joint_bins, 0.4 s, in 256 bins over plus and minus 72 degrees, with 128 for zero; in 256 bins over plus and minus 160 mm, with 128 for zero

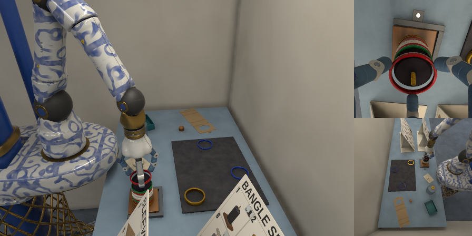R joints 23 11 -7 137 2 31 -9, 325 -148 129, 1 -1 -100, 93 -38 1, 64, tips 0 -40 147, 34 20 147, -35 20 147. Torso joints 532. Base. Camera 395 -754 673, 7 86 -50, 100 -9 -2

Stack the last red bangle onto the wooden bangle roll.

129 133 129 129 129 122 127 87 128 128 128 128 128 128 128 128 128 128 128 128 128
